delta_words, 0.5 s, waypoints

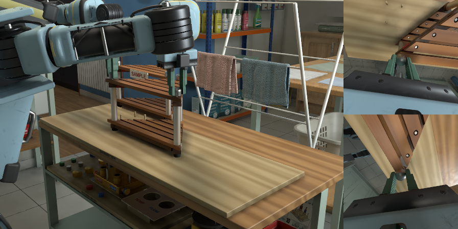R 15 284 1181, 0 100 1, 87 -1 49, 26. L -214 283 1433, 0 100 0, 59 0 -80, 26. Base. Camera 510, 0 29 96, 100 0 0

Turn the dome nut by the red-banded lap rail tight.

R down 2 away 1 tipaway 1 cw 67 tipleft 1 close 26 L right 2 down 2 away 1 cw 61 close 26 B500500500
